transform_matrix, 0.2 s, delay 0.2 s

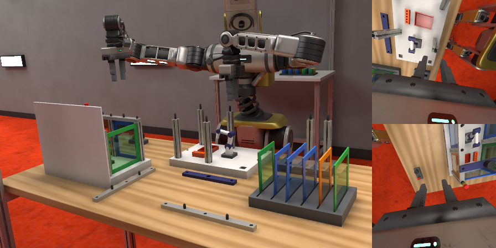R 380 -401 315, 0 0 -100, 100 -9 0, 39. L 279 44 230, 0 0 -100, -100 8 0, 33. Base. Camera 1548 579 477, -84 -49 -24, -49 87 -7
right matrix: 0.086 0.996 0.001 0.380 0.996 -0.086 0.002 -0.401 0.002 0.001 -1.000 0.315; gripper: 0.039
left matrix: -0.083 -0.997 0.002 0.279 -0.997 0.083 0.001 0.044 -0.002 -0.002 -1.000 0.230; gripper: 0.033
base: 0.000 0.000 0.000

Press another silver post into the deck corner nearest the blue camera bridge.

right matrix: 0.086 0.996 0.002 0.379 0.996 -0.086 0.001 -0.400 0.001 0.002 -1.000 0.315
left matrix: -0.082 -0.997 0.002 0.289 -0.997 0.082 0.002 0.141 -0.002 -0.002 -1.000 0.247; gripper: 0.036
base: 0.000 0.000 0.001
